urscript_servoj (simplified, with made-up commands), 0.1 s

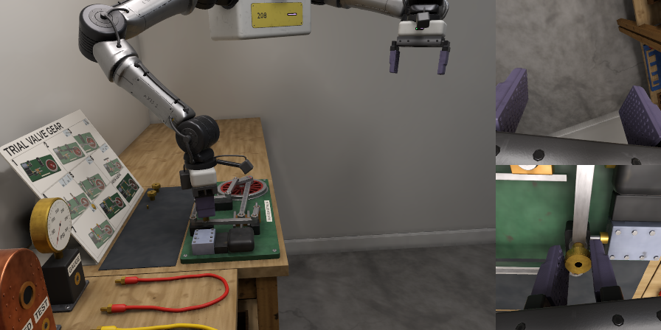R joints 41 69 -85 92 68 -51 144, 373 -479 74, 0 0 -100, 91 -41 0, 25. L joints 71 15 -72 82 -107 91 -7, 573 6 344, 2 -15 -99, -94 -35 3, 94. Torso joints 745. Base. Camera 1132 -890 450, -78 55 -31, 59 80 -6
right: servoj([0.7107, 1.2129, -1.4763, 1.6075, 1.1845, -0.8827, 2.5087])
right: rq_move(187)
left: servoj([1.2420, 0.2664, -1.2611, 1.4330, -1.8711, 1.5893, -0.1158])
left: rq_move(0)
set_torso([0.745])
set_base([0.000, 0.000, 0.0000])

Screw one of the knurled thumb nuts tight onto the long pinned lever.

right: servoj([0.7029, 1.2136, -1.4661, 1.6068, 1.1802, -0.8847, 2.5860])
right: rq_move(147)
set_base([0.000, 0.000, 0.0001])
